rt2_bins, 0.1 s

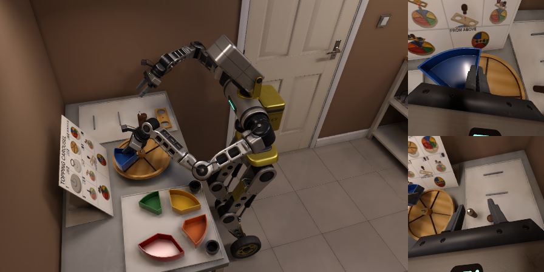R 512 -283 237, 71 9 -70, 13 -99 0, 52. L 626 23 131, 59 -21 -77, -34 -94 0, 3. Base. Camera 579 1116 1188, -21 -71 -68, -97 26 3

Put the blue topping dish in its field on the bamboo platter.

0 128 128 128 128 128 128 134 129 119 128 128 128 129 255 128 128 128
